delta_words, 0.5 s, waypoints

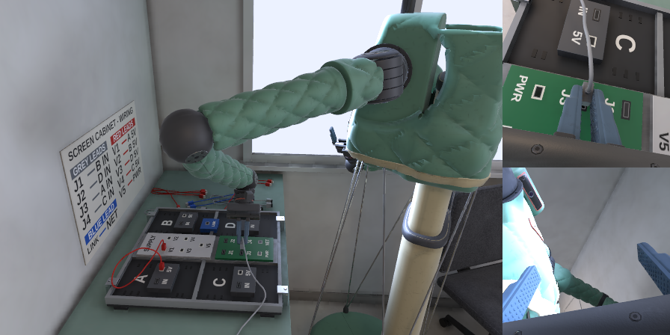R 398 486 1448, -40 -86 -32, -78 14 60, 110. L -23 710 982, -3 73 -69, -100 0 5, 11. Base. Camera 1664, 0 41 91, 100 -1 0

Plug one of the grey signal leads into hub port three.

R near 1 tipaway 0 L left 1 down 17 near 3 tipaway 8 cw 1 close 11 B500500499
